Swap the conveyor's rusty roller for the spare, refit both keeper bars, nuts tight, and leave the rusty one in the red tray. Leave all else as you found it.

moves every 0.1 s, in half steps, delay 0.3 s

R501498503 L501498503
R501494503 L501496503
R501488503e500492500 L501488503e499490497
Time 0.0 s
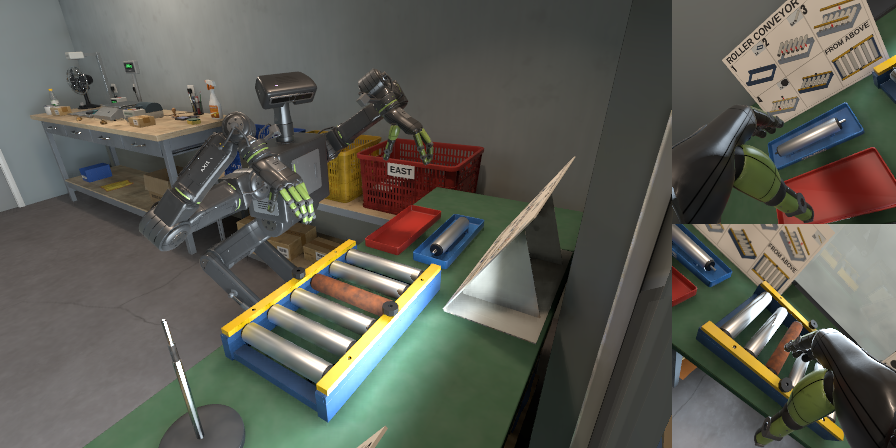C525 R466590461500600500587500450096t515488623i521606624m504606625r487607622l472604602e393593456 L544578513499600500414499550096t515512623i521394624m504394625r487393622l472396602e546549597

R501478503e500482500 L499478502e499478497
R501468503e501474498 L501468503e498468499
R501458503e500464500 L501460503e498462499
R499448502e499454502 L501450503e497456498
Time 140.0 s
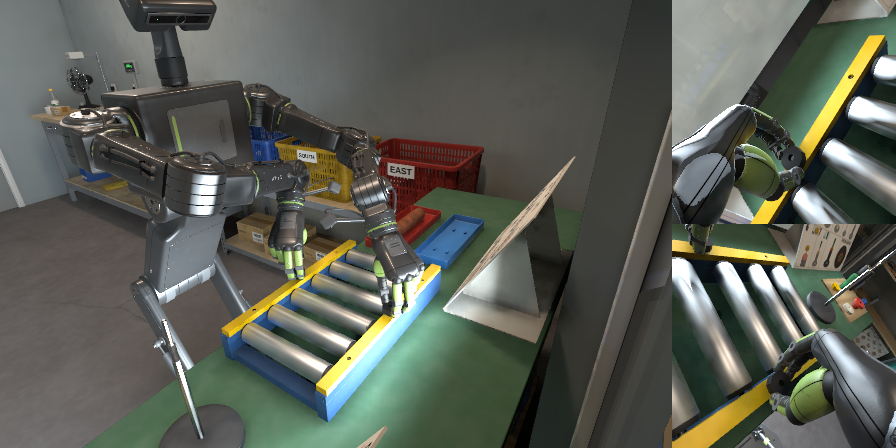C525 R471617438500600500490500400022t513528624i524565625m506565625r490543556l478541551e438551401 L519617402500600500458501591021t520473624i524435626m506441624r490458556l478458551e508565501

R503498498502520499500
R500498497
Lt492473490
Rt514522493i497489497m499490496 Lt495480494i498514496m500505498
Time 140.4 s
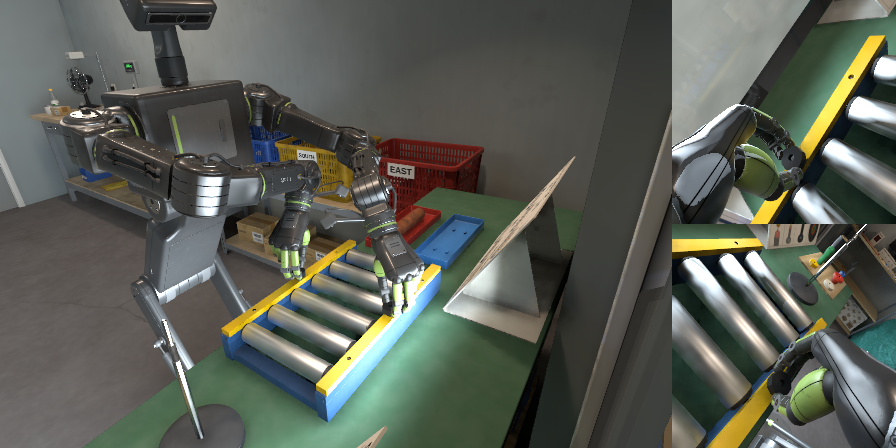C525 R471617438499600500465500406022t511528624i524564625m506566625r490543556l478541551e439552403 L519617402500600500458501591021t519473624i524435626m506441624r490457556l478458551e508565501

Rt505508499i499496499m500496499 Lt498493498i499505499m500502499
Rt500499500i500501500m500501500 Lt500501500i500499500m500499500
Rt501497500i500503500m500503500 Lt500503500i500497500m500497500
Rt502496500i500506500m500505500 Lt500505500i500495500m500495500
R498500501500502500500t505492500i500509500m500509500r500500503l500499504 Lt498509499i500490499m500486500r500502503l500502504
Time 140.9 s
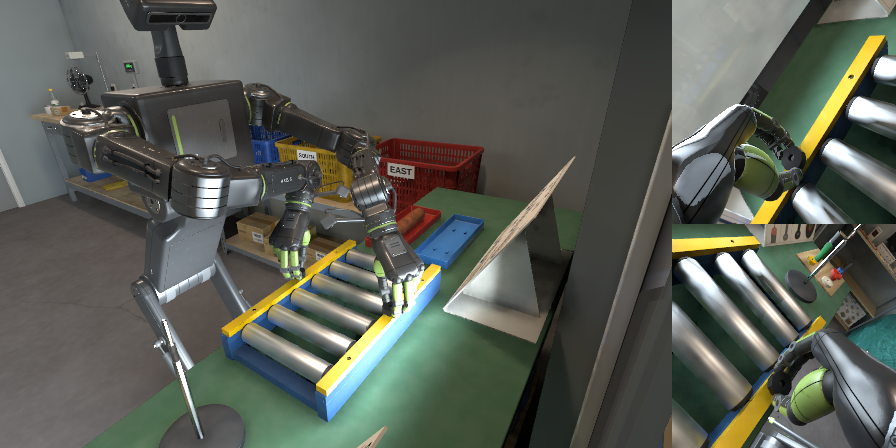C525 R471617438500600500464500407022t509528624i524564625m506566625r490543556l478541551e439552403 L519617402500600499458501591021t518474624i524434626m506440624r490457556l478458551e508565501

Rt506492500i500506500m500506500r500499504l500499503 Lt498506500i500493499m500484500r500502506l500501503
R497498500t504496500m500503500r500498507l501498505 Lt497502500i500497499m500490500r501502506l501502506
R497494500i500501500l500500503 L498494501m500498500r500500502l501500503
R499478498t501501500r500501503l500500503 L498478501t499498500i500501500m500502500r500500502l500500503
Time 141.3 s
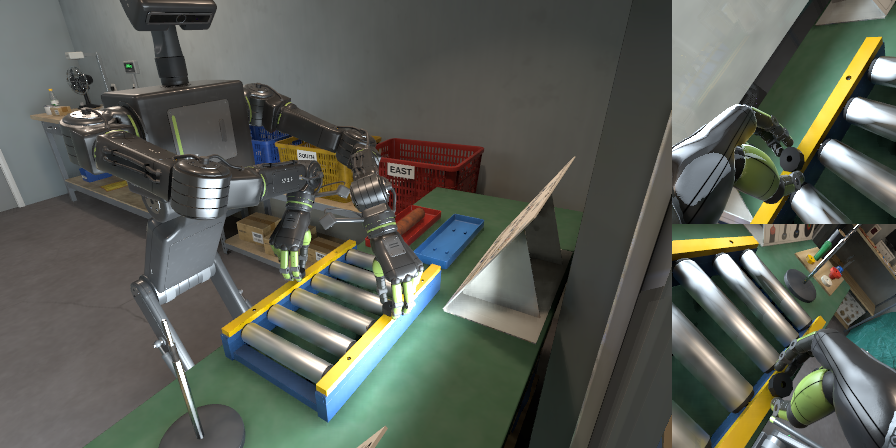C525 R471617437500600500462500407034t510522624i524571625m506572625r490542557l478541552e439552403 L519617401500600500459500591034t518479624i524428626m506433625r490458557l478459552e508565501

R499460498500498500500t501495500i500507500m500506500r500500502l500500503e504468495 L498460504t500506500i500493500m500495500r500500502l500500502
R492444496500492500500t501491500i500510500m500509500r500500502l500500502e503444490 L500442510500496500500t500509500i500490500m500491500r500501503
R486438491500482500500m500508500l501500501e498422484 L503432518500490500500r500500502
R483440481500472500500r500499501l501500501 L511426537500482500500r500500502l501500501
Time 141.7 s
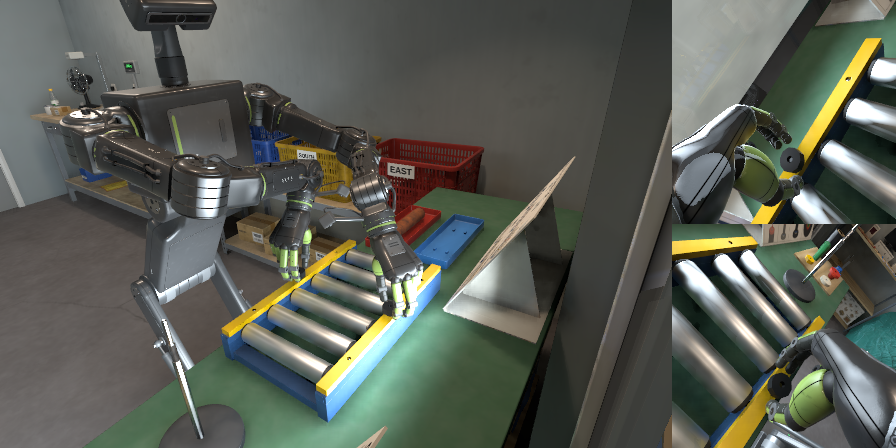C525 R471616437500600501462500407041t514518624i524574625m506575625r490541563l478540557e439552403 L518616401500600500459500591042t515482624i524425625m506424625r490459562l478460557e508564501

R477448473500466500500e479400476 L515434559500476500500
R472454466500464500500l500499501e469394473 L522440574500472500500l500501501
R468458462500464500500 L525448582501470502500
R466464458500464500500 L525456582503472500500
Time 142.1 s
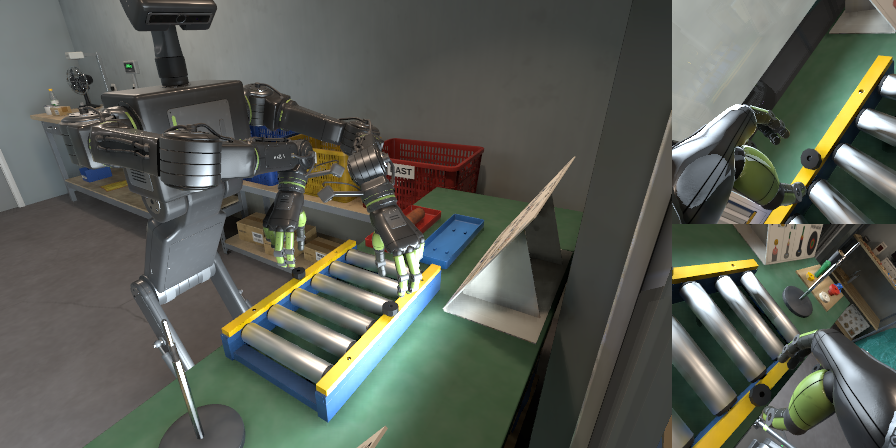C525 R469604435500600500474500403059t515510624i524584625m506584625r490541565l479540559e438538399 L520603406500600499453500588059t515490624i524416625m506416625r490460565l478460559e512559505

R466468456500464500500e442450457 L523460573502476499500
R465470454500464500500e435440461 L520464565500478500500
R463468455500464500500e426454456 L518468559501480502500
R464468457500462500500e418466455 L515472552501482502500
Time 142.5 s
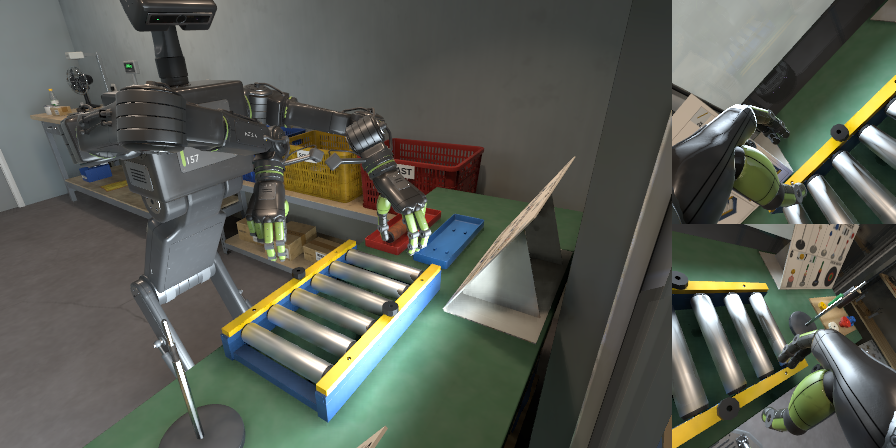C525 R463595427500600500501500400060t515509624i524584625m506584625r490540566l478539560e429521391 L525592422500600499435501576060t515491624i524416625m506416625r490460566l478461560e517555517

R466468456498462501500e412478454 L511476544503484500500
R468470459500466500500 L510480536502488499500
R469474463500470500500e410504458 L508484527500490500500
R474478469500474500500 L502490516
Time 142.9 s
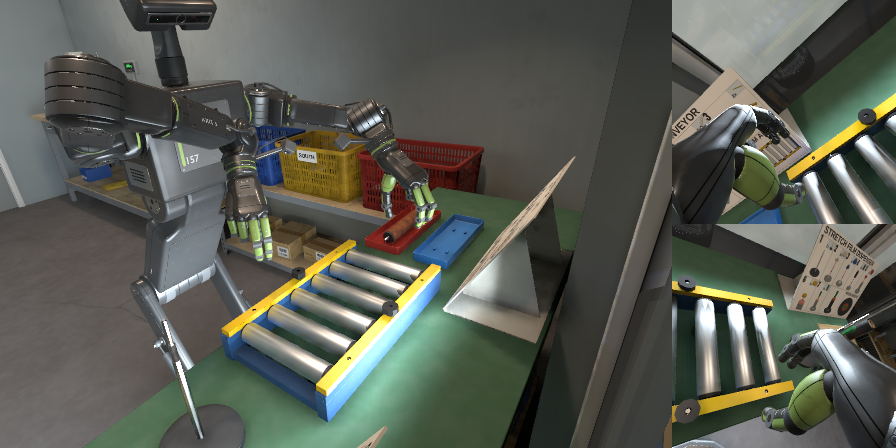C525 R456589418500600500528500404060t515509624i524584625m506584625r490540566l478539560e413511382 L530585435500600499425500566060t515491624i524416625m506416625r490460566l478461560e518552527

R480482477499480498500
R489488486499488498500 L500498503
hold
hold
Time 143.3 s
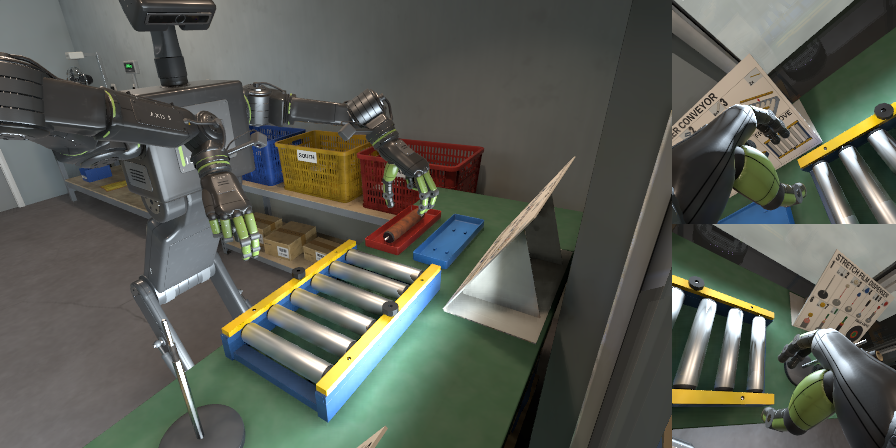C525 R450583410499600500550501413060t515509624i524584625m506584625r490540566l478539560e394510374 L532582441500600500420500560060t515491624i524416625m506416625r490460566l478461560e519551531

R500498503
hold
hold
L497498500
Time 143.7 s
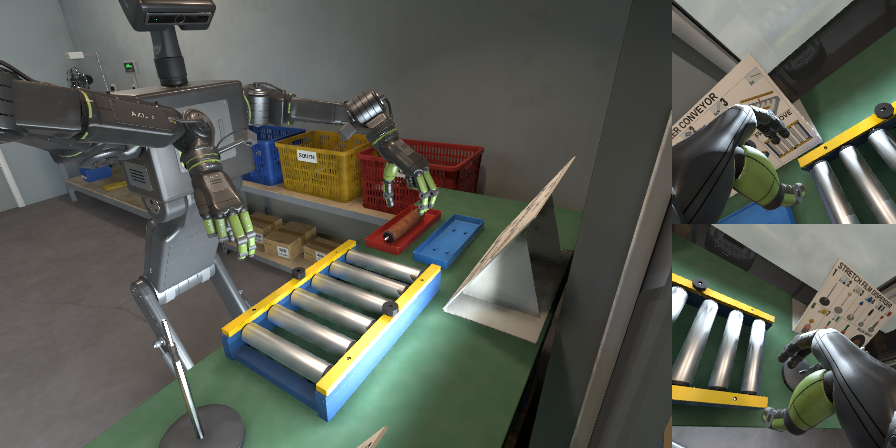C525 R449582408500600500554500416060t515509624i524584625m506584625r490540566l478539560e389510372 L532582441500600500420500560060t515491624i524416625m506416625r490460566l478461560e519551531

R497498500 L497498500
hold
hold
hold
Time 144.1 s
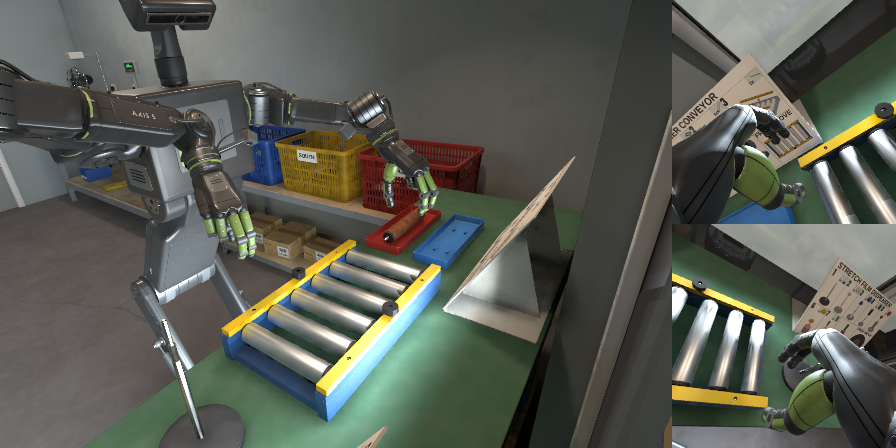C525 R449582408500600500554500416060t515509624i524584625m506584625r490540566l478539560e389510373 L532582441500600500420500560060t515491624i524416625m506416625r490460566l478461560e519551531

hold
hold
hold
hold
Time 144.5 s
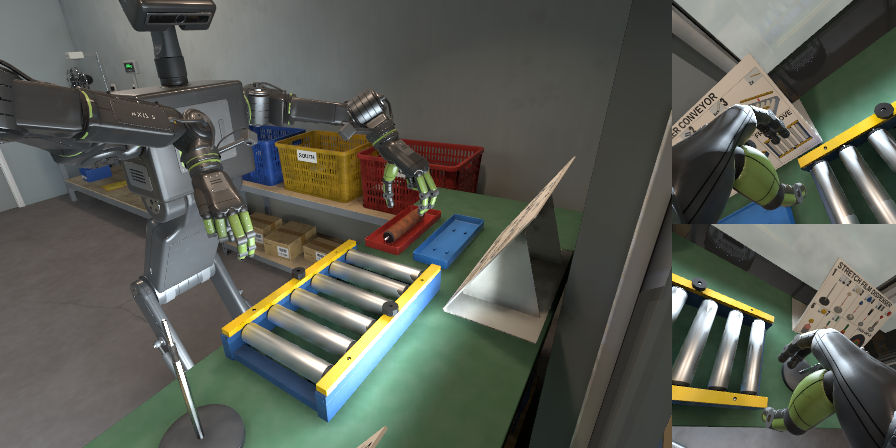C525 R448582408500600500554500416060t515509624i524584625m506584625r490540566l478539560e389510372 L532582441500600500420500560060t515491624i524416625m506416625r490460566l478461560e519551531

hold
hold
hold
hold
